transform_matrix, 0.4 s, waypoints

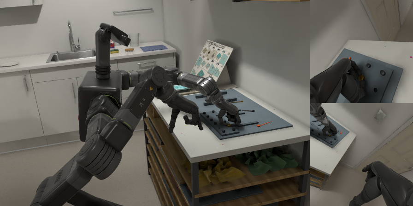R 340 -339 185, 0 1 -100, 100 0 0, 65, tips 15 -9 124, 15 99 126, 7 44 74, -10 40 66, -21 39 60. L 599 -26 13, 0 0 -100, -93 37 0, 5, tips 17 -32 106, 18 -61 108, 7 -43 67, -9 -40 59, -21 -39 54. Base. Camera 181 -1267 645, 5 93 -36, 99 -9 -7
right matrix: 0.000 1.000 -0.003 0.340 1.000 0.000 0.006 -0.339 0.006 -0.003 -1.000 0.185; gripper: 0.065; thumb: 0.015 -0.009 0.124; index: 0.015 0.099 0.126; middle: 0.007 0.044 0.074; ring: -0.010 0.040 0.066; little: -0.021 0.039 0.060
left matrix: -0.369 -0.929 0.001 0.599 -0.929 0.369 -0.001 -0.026 0.001 -0.001 -1.000 0.013; gripper: 0.005; thumb: 0.017 -0.032 0.106; index: 0.018 -0.061 0.108; middle: 0.007 -0.043 0.067; ring: -0.009 -0.040 0.059; little: -0.021 -0.039 0.054
base: 0.000 0.000 0.000

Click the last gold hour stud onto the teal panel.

right index: 0.015 0.103 0.125; ring: -0.010 0.040 0.065
left matrix: -0.367 -0.930 0.000 0.599 -0.930 0.367 -0.002 -0.026 0.001 -0.001 -1.000 0.022; gripper: 0.000; thumb: 0.018 -0.038 0.104; index: 0.019 -0.053 0.104; middle: 0.007 -0.044 0.064; ring: -0.010 -0.042 0.056; little: -0.021 -0.040 0.052
